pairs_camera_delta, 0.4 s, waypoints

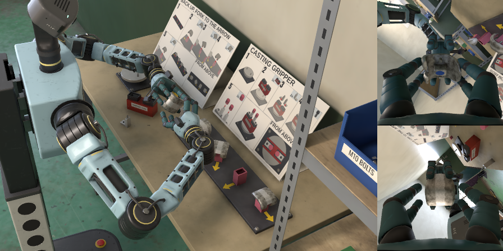R -41 -61 1647, -39 -61 69, -62 73 29, 68, tips 18 -41 131, 19 43 131, -19 45 131, -19 -45 131. L -52 -78 1665, 37 61 -70, 69 32 65, 61, tips 19 38 130, 19 -39 131, -19 -38 131, -19 38 131. Base. Camera 2116, 3 -76 -65

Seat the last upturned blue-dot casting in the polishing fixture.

R: position x=-2 y=-2 z=+1 rotation rx=+0.1 ry=-0.1 rz=+0.0 grip=-19 thumb thumb_x=+0 thumb_y=+10 thumb_z=+0 index index_x=+0 index_y=-10 index_z=+0 middle middle_x=+0 middle_y=-9 middle_z=+0 ring ring_x=+0 ring_y=+8 ring_z=+0 | L: position x=+0 y=+0 z=-1 rotation rx=+0.0 ry=+0.0 rz=+0.0 grip=-15 thumb thumb_x=+0 thumb_y=-24 thumb_z=-5 index index_x=+0 index_y=+37 index_z=-10 middle middle_x=+0 middle_y=+39 middle_z=-11 ring ring_x=+0 ring_y=-36 ring_z=-10 | base forward=+0 left=+0 turn_left=+0.0
